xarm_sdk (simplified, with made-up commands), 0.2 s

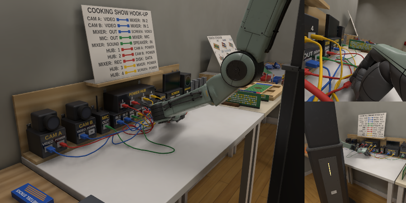R 154 -519 20, -16 -63 -76, -84 -32 44, 0, tips 27 53 96, 23 60 150, 8 53 90, -13 49 80. Base. Camera 624 500 426, -33 -90 -27, -94 35 -1
arm.set_servo_cartesian([153.8, -519.5, 19.6, 150.1, -28.6, -54.1])
arm.set_gripper_position(0)
arm.move_thumb(27.2, 53.1, 96.3)
arm.move_index(22.7, 60.2, 149.8)
arm.move_middle(7.8, 52.5, 89.6)
arm.move_ring(-13.3, 48.7, 80.0)
base.move(0.0, 0.0, 0.0)

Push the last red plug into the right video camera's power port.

arm.set_servo_cartesian([139.2, -513.8, 17.7, 150.2, -27.9, -56.5])
arm.move_thumb(27.4, 53.2, 96.5)
arm.move_index(22.4, 61.1, 150.3)
arm.move_middle(7.7, 52.3, 89.8)
arm.move_ring(-13.4, 48.7, 79.9)
base.move(0.1, 0.0, 0.0)
